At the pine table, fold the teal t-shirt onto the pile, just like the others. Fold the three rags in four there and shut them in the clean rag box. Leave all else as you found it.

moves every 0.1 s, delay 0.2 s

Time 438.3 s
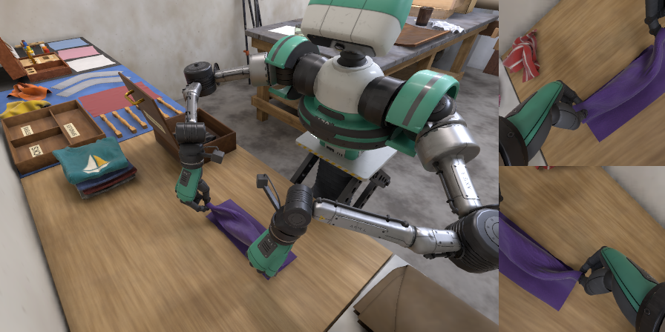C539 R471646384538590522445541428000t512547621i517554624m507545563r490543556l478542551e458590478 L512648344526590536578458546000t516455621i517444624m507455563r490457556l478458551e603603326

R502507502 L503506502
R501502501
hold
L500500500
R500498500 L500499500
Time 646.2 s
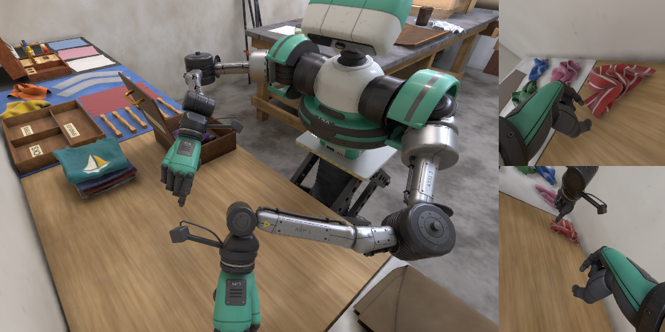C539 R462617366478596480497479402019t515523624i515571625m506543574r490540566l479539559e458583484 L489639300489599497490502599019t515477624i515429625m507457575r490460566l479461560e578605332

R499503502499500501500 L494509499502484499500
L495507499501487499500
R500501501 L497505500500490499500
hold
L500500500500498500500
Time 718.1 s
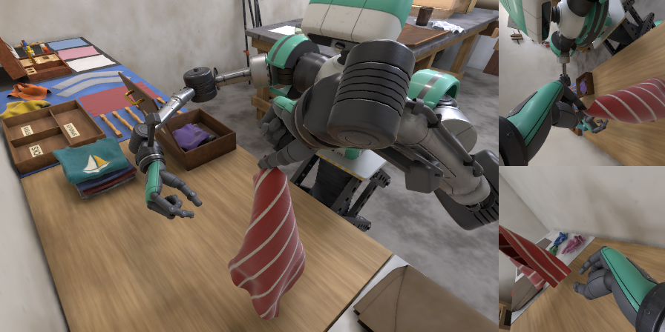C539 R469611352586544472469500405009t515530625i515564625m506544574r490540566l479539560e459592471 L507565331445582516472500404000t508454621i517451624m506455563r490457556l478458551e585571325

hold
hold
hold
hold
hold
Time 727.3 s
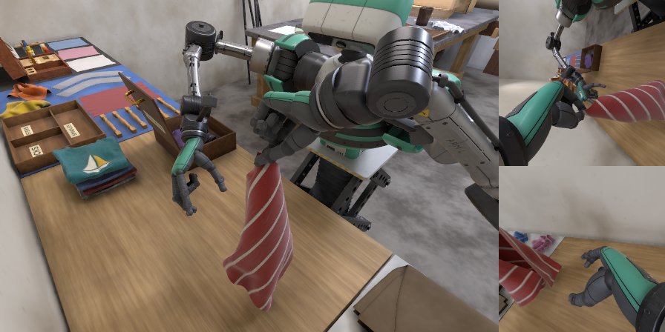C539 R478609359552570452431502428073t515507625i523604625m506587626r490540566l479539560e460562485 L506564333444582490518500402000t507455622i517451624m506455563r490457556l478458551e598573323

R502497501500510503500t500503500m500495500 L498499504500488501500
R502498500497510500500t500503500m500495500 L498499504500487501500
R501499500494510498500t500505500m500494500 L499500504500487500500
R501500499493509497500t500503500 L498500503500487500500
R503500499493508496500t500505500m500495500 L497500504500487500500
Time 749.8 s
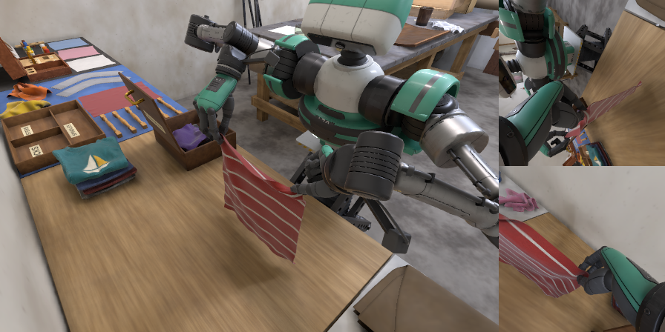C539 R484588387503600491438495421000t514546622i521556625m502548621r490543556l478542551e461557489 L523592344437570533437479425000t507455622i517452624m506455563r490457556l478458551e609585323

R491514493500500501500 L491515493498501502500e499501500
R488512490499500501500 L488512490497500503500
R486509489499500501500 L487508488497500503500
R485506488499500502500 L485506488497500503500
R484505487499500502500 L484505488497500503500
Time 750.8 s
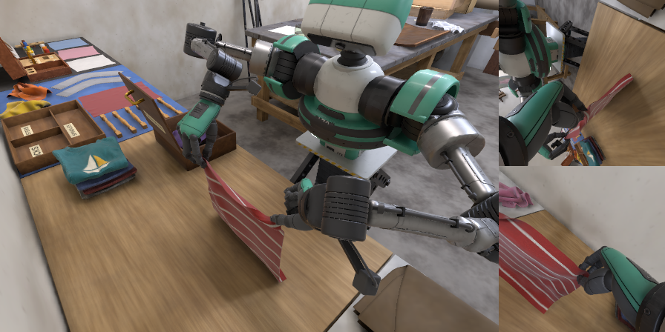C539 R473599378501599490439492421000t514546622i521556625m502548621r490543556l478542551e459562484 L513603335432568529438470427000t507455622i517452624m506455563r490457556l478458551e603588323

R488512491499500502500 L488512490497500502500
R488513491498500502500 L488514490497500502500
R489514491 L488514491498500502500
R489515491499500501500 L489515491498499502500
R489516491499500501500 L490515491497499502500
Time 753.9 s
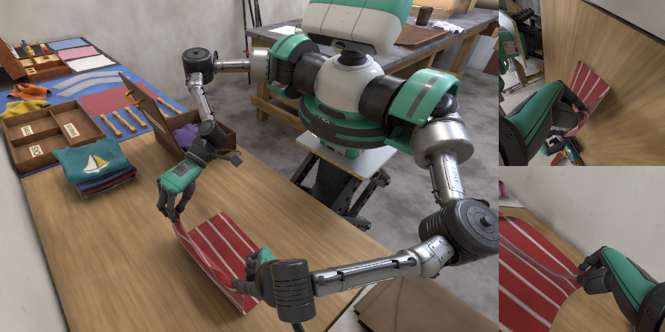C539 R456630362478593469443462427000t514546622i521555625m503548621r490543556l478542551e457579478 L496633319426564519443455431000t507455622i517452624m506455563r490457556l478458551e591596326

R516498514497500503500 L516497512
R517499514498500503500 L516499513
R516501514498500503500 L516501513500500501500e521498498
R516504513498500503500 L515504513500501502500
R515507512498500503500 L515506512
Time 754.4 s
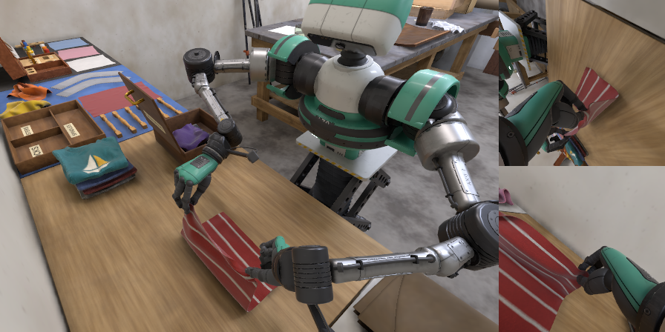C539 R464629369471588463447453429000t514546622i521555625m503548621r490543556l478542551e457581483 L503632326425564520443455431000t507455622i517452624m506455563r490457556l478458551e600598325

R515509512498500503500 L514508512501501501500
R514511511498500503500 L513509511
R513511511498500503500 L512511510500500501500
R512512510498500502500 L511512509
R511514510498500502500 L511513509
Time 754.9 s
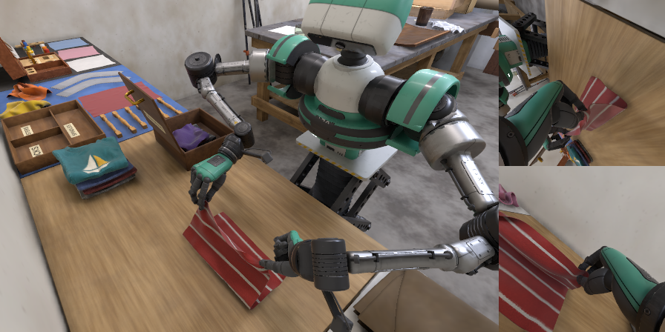C539 R471634375467585460449448432000t514546622i521555625m503548621r490543556l478542551e458586486 L510636332424562521444454431000t507454622i517452624m506455563r490457556l478458551e610598325

R510516509498500502500e501507500 L510514509500501501500
R510516508498500502500 L509515508
R509516507499500502500 L508516507499500501500
R508517507 L508517506
R507518507500500501500 L507516505499500501500
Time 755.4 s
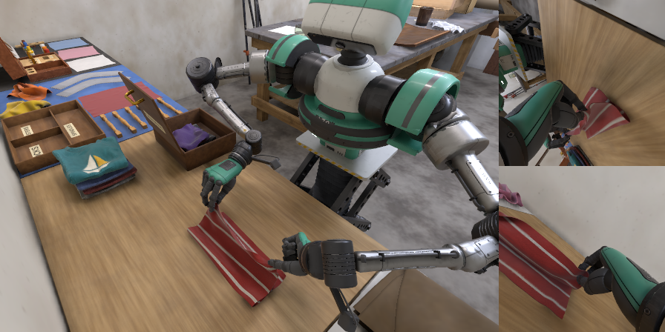C539 R476642380464582456451443434000t514546622i521555625m503548621r490543556l478542551e459590487 L515644337423561521444452432000t507454622i517452624m506455563r490457556l478458551e617599326

R507517506499500501500 L506515506
R506513505 L505512504
R504510504 L504509503
R502505502
L501501501
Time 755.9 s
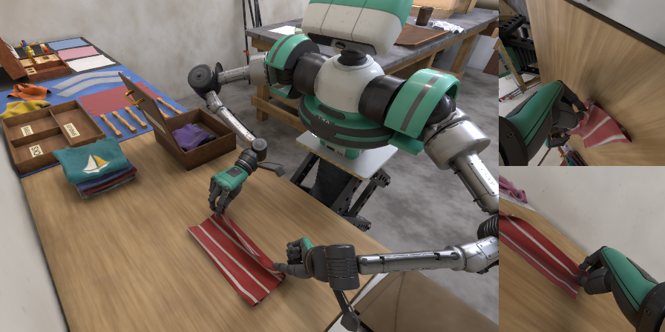C539 R480650383463581455452442434000t514546622i521555625m503548621r490543556l478542551e460596486 L518652339422560520445451432000t507454622i517452624m506455563r490457556l478458551e621601328

hold
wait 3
R501500501 L502500501
R503500503 L503500503500500501500
R505500505 L505501504499500501500
R506501505 L507501505499500501500
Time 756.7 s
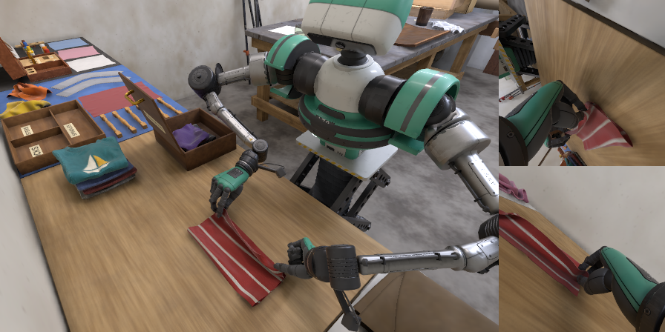C539 R480651384463581456452442434000t514546622i521555625m503548621r490543556l478542551e460597486 L519652340422560520445451433000t507454622i517452624m506455563r490457556l478458551e622601328

R507501505e499499499 L508501506
R507501506 L508501506500500501500
R505500505 L506501505
R504500503 L504500503
R502500502 L502500502
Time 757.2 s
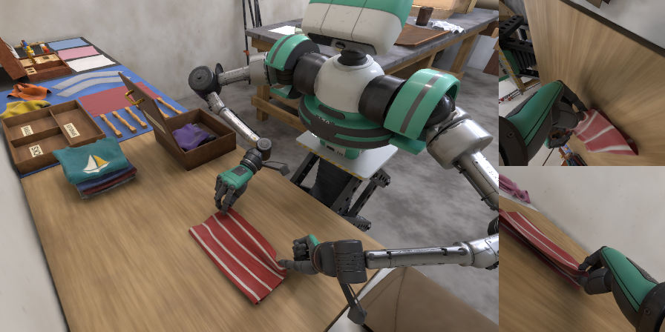C539 R484651387463581455452442434000t514546622i521555625m503548621r490543556l478542551e460597487 L522653343421559519446449433000t507454622i517452624m506455563r490457556l478458551e626600329

hold
L501500500
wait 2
R500500500501499499500t504518491i500487495m503496498r500499502l500499501 L499499499t509496499i501504498m500501503r500501502l500501501
Rt502502499i501496499m503503502r500498506l501499502 L499499498499500500500t508503501i499497500m500502507r500502506l500501503
R500499500501500499500t500490502i501503500m502510504l501498507 L499499497t508510503i499490502m500501507l501503506
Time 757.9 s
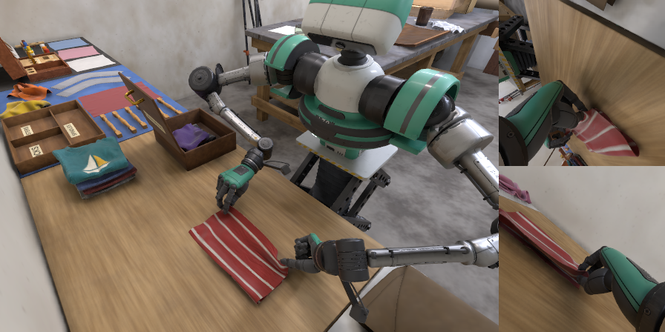C539 R484651387463581456452442434000t514546622i521555625m503548621r490543556l478542551e460598487 L523653343421559519446449433000t507454622i517452624m506455563r490457556l478458551e627599329

R501499500502500498500t499490502i500503500m501510503r500499507l501499505 L500499497m500500506l501502507
R501498501502500497500t498486502i500506500m501513503 L501498497t510513503i498486502m500500506r500500502
R501498501502500497500t499494501i500503500m501505501r500499503l500500502 L502498498501500499500t504505501i499495500m500500502r500500502
R502498502503500497500t500494500i500505500m500505500r500500501 L503497498501500498500t500506500i499494500m500500502r500500502
R503498503504500496500t500498500i500503500m500501499 L505497497502499498500t499501500i500499500r500500502
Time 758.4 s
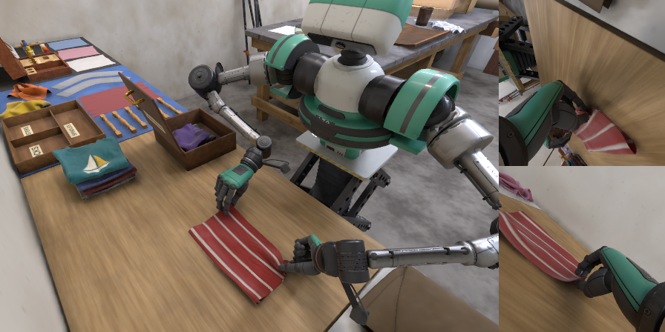C539 R484651388466584458450446432009t515535624i523559625m506560625r490540565l479540557e460597488 L523653342421559519446449433001t515465625i516441626m506456572r490459562l479461558e627599329

R505498506505500494500t500497500i500504500m500503500l500500501 L511497496503497498500t499503500i500496500r500500502
R507497508506500493500t500498500 L516497496503495498500t499501500i500498500r500500502
R508496509506500493500i500502500m500502500 L520496496503493497500t499503500i499497500
R508496509506500493500t500498500i500502500m500502500l501499501 L520495495504491497500
R505495506506500493500 L516491494504489496500i500498500
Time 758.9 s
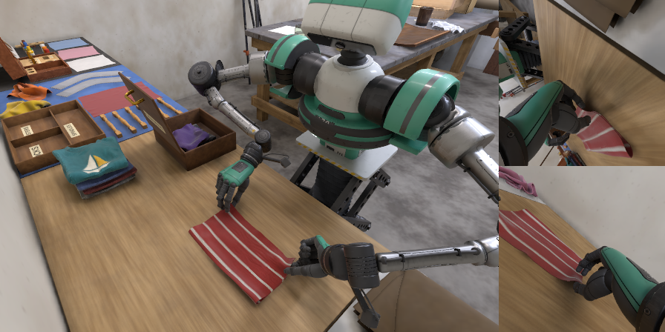C539 R487651390473590465446456428021t515529624i523565625m506565625r490540566l478540559e460594490 L527652340423561518447453429009t516470625i516436625m507456574r490460565l479461559e630597330

R503493503506500493500t500498500i500502500m500502500e498488501 L511488494504486494500t500501500
R500490501506500493500e498486500 L507485495504485493500t500501500
R499488499505500493500t500498500i500502500m500502500 L506483496504485492500i500499500
R500488499505499494500 L506482496504486492500t500501500
R500487500505498495500t501498500i500502500m500502500 L505482495504486493500t500501500
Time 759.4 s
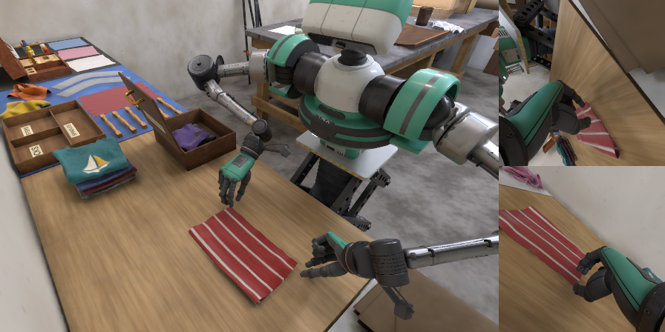C539 R489648393485596475442471424026t514527624i523567625m506567625r490540566l479539560e459589491 L535647337426567505461463416012t515473625i515434626m507456574r490460566l479461559e638590332

R501488500505494497500 L503484496504485493500
R501488499504490498500t500497500i500502500m500502500 L502485495505485493500t500501500i499499500
R500488496503488499500 L501486494505486493500
R500488495503488499500t500497500i500502500m500502500 L501486493505486493500i500499500
R500489493503488499500 L500486492505486492500
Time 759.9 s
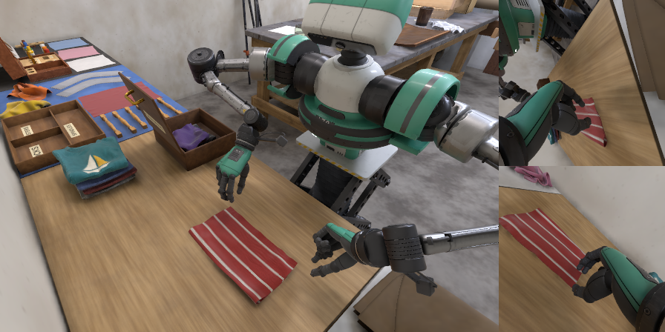C539 R490641393493598483447482417031t515524624i523570625m506570625r490540566l479539560e459584494 L538638334436576492481474405014t515474625i515433626m507456574r490460566l479461559e641585333

R500489492503488499500t500498500i500502500m500503500 L499486492505485493500t500501500i500499500
R500489492503488499500i500502500m500502500e500488497 L498487492505485493500
R500489491503488499500t500497500i500503500m500502500 L497487492505486493500
R501490490503488498500t500498500i500502500 L497487492505486493500
R501492489504488498500t500497500i500502500m500502500 L497488492505485493500i500499500
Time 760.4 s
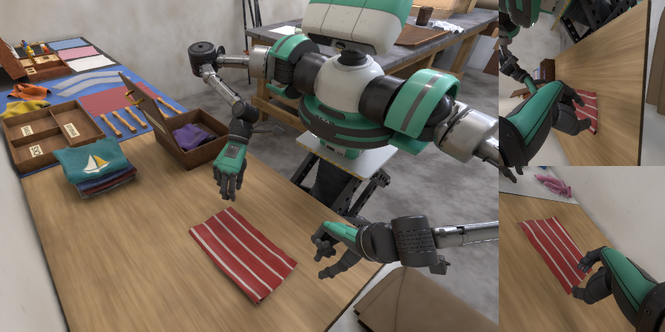C539 R490635390497599488466488407037t515521624i523573625m506573625r490540566l479539560e459578495 L538631330450585485505485401015t515475625i515432626m507456574r490460566l479461559e641585332

R501493489503488499500m500502500 L497488492504485493500
R500494489503488499500t500497500i500502500m500503500 L497488492504486493500t501501500
R500496490503487499500i500502500 L497489492505486493500e495499497
R500498490502487499500t500498500i500503500m500502500 L497490493505485494500t500501500i500499500e494496497
R500500490502486499500t500498500m500502500 L497490493505485495500
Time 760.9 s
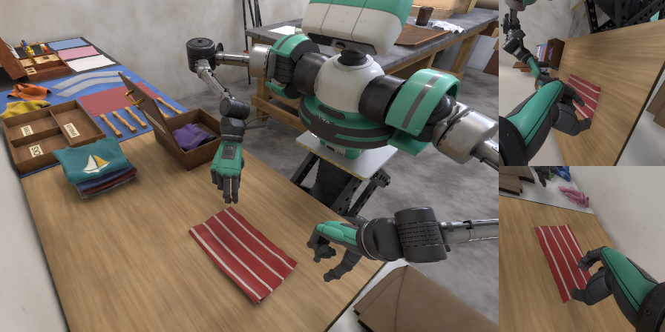C539 R491631385501600495488495401044t515517624i524576625m507576625r490540566l479539560e458574490 L537625325465592482530492405016t515475625i515431626m507456574r490460566l479461559e637586331

R501500489501484499500t500498500i500502500m500502500 L498490493505484496500t500501500
R501500488501484499500t500497500i500502500m500503500e498497488 L498490493506484497500
R500500487501484499500i500502500e499497484 L498491492506484497500
R500500486501484499500t501497500i500503500m500503500 L497492492505484497500
R500499486500484499500 L497491493505485497500t500501500i500499500
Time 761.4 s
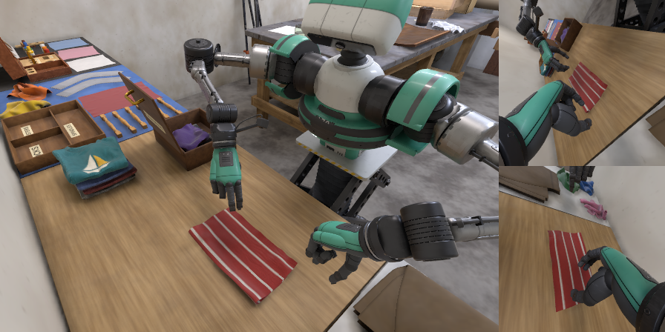C539 R491631379503600499515498401050t514514624i524579625m507580625r490540566l479539560e458573484 L537620322479596484555498417018t515476625i515430626m507456574r490460566l479461559e636584330

R500501487501484499500t500497500i500503500m500503500 L497492494505485497500
R499500485501484499500 L497492493505484497500
R499500484501484499500t500496500i500503500m500503500 L497493493505484497500
R500500484500484499500t500498500 L497493493505485497500
R500499487500487500500t500497500i500503500m500502500 L497494494504488498500
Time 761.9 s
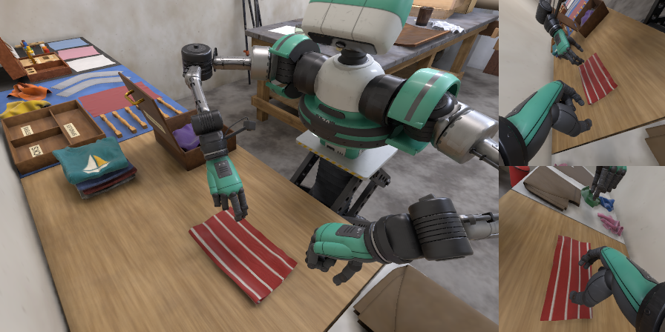C539 R491631371504600502543500409058t515510624i524583625m507584625r490540566l479539560e458575474 L536616318488599489577502436019t515477625i515429626m507456574r490460566l479461559e635583330

R500499491500491500500 L498496496503491498500
R500499495500495500500t500499500i500501500 L499497498501495499500
hold
hold
hold
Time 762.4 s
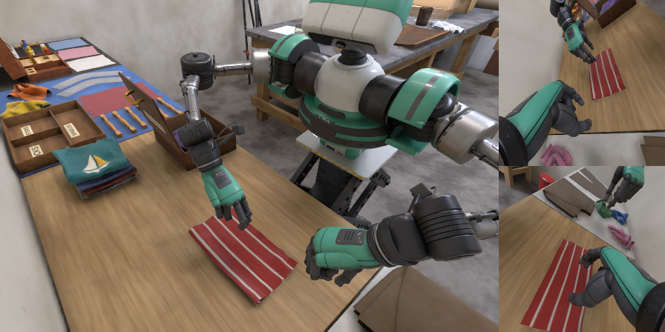C539 R491631365504600504560501420065t515507624i524587625m507586625r490540566l479539560e459578465 L535613315494600494588503453019t515477625i515429626m507456574r490460566l479461559e635583329

Rt500499500i500501500
Rt500495501i498506501m499488496
Rt500489500i495513500m498470482
Rt500485499i493515499m499463464
Rt501487498i494511498m501473461
Rm501488473
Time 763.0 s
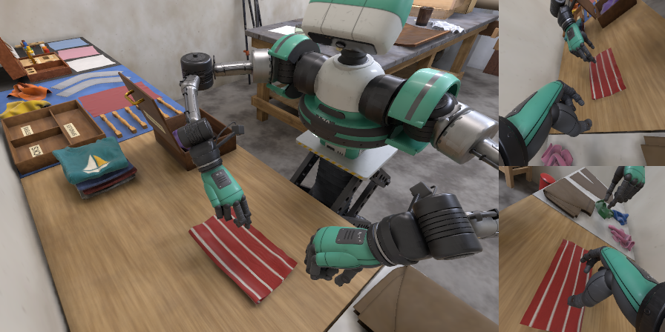C539 R491631365504600504560501420066t515499625i520597626m505562613r490540566l479539560e459578465 L535613315493600493588503452019t515477625i515429626m507456574r490460566l479461559e635583329

Rt500496499
Rm500499494
Rm500500495
hold
hold
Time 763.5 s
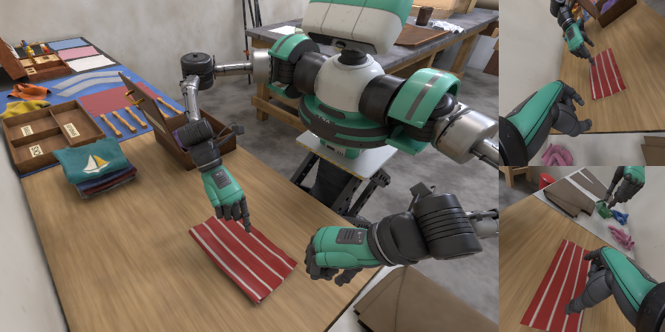C539 R491631365504600504560500420072t515488623i515605624m506543577r490540566l479539560e459578465 L535613315493600493588503452019t515477625i515429626m507456574r490460566l479461559e635583329

R501505497500499500500t500504502i500498501
R501510494500498500500t500509502i500497501
R501515490500497500500t500518503i500488503m500500498r500500498l500501498e502506488
R501519487499496500500t500504501i499497501m501500500r500500501l500500499e503508484
R501521485499495500500t500501501i499496501r500500501e504511483
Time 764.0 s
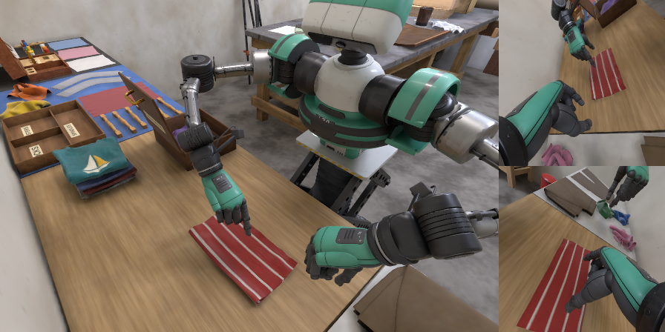C539 R492634363504600504562500421065t515493624i516603625m506544574r490540566l479539560e459580463 L535613315493600493588503452019t515477625i515429626m507456574r490460566l479461559e635583329

R501520485499496499500t500505502i500490502m500500498r500500498l500500499e505512483
R501516488499497500500t500498499i500499500m499500501r500500501l500500501
R501512492499497500500t500507501i500492501m499500500r500500499l500500499
R500506496t501524501i501477501m500500498r500501498l500501498
R500502499500500500500t500494498i500505498m500500501r500500501l500500501
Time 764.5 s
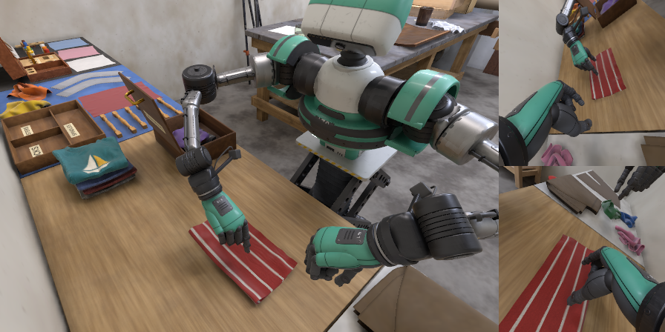C539 R492644356504600503567499426053t515500626i515593627m506543573r490540566l479539559e461585455 L535613315493600493588503452019t515477625i515429626m507456574r490460566l479461559e634584329

Rt500496499i500504499m500500501r500500501l500500501
Rt500507499i500493499m500500499r500500499l500500499
Rt500492498i500508498m500500501r500500501l500500501
Rr500500501
hold
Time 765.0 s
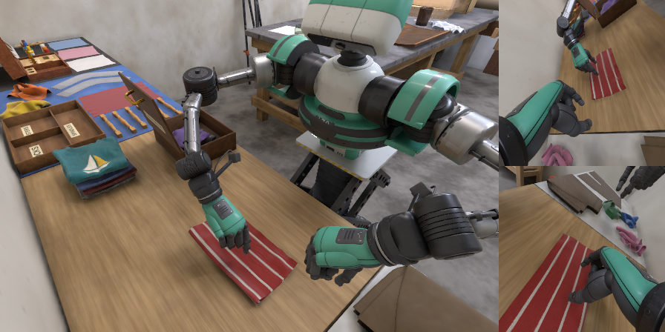C539 R493645356505600503568499426042t515507626i515585627m506543573r490540565l478539558e462586453 L535613315493600493588503452019t515477625i515429626m507456574r490460566l479461559e635584329

hold
hold
R500504500
R500509501
R501512501500499500500
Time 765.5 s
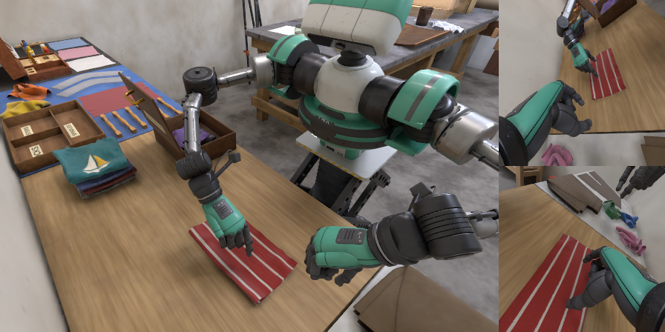C539 R493645355504600503568499426059t515496624i515597625m506543574r490540566l478539560e462586453 L535613315493600493588503452019t515477625i515429626m507456574r490460566l479461559e635584329

R501512501
R501512500
R500511500
hold
R500502501
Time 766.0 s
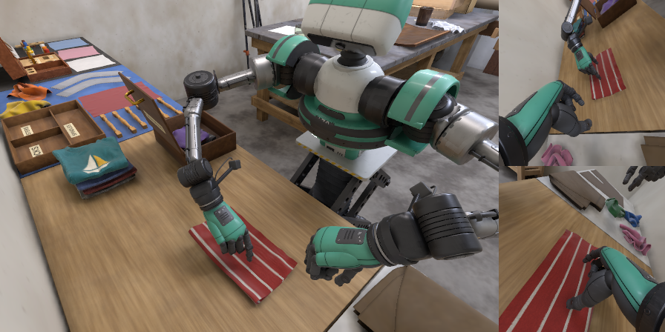C539 R493651356504600503568499427059t515496624i515597625m506543574r490540566l478539560e462589453 L535613315493600493588503452019t515477625i515429626m507456574r490460566l479461559e635584329

hold
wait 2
R500501500
R500503500
R501504500
R501504501
